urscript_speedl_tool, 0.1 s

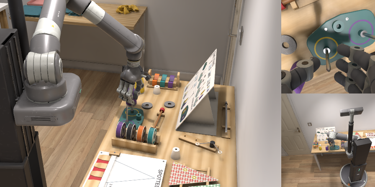R -33 903 1499, -4 100 -4, -65 -6 -76, 29, tips 0 -27 176, 30 24 178, 0 25 178, -30 24 178. Base. Camera 1010, 1 51 86, 100 -1 0

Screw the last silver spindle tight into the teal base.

speedl(in_tool([-0.010, -0.005, 0.030, 0.00, 0.10, -2.01]), a=5)
rq_move(208)
set_thumb([0.000, 0.000, 0.000])
set_index([0.000, 0.000, 0.000])
set_middle([0.000, 0.000, 0.000])
set_ring([0.000, 0.000, 0.000])
set_base([0.000, 0.000, 0.00])
